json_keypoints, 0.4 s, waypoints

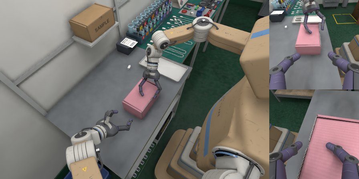R 427 -6 910, -24 61 -76, 97 22 -13, 56, tips 0 -36 146, 0 36 146. L 438 204 994, 1 -82 -57, -100 -2 0, 65, tips 0 41 146, 0 -41 147. Base. Camera 179 406 1644, 37 -45 -81, -82 -56 -7
{"right": {"points": [455.9, -78.4, 1001.3, 390.6, -14.0, 915.2, 463.7, 2.8, 905.6], "thumb": [0.0, -36.2, 145.7], "index": [0.0, 36.0, 146.1]}, "left": {"points": [436.8, 302.5, 1062.8, 395.6, 203.3, 994.2, 480.9, 204.7, 994.2], "thumb": [0.0, 41.2, 145.8], "index": [0.0, -40.8, 146.8]}, "base": [0.0, 0.0, 0.000]}

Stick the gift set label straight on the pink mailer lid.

{"right": {"points": [450.6, -108.8, 1055.8, 411.5, -57.0, 951.7, 457.8, -36.2, 957.1], "thumb": [0.0, -21.4, 143.7], "index": [0.0, 18.1, 143.4]}, "left": {"points": [453.8, 263.2, 1096.6, 425.1, 175.0, 1014.3, 487.5, 175.7, 1015.4], "thumb": [0.0, 27.6, 144.9], "index": [0.0, -25.5, 145.4]}, "base": [0.1, -0.6, 0.000]}
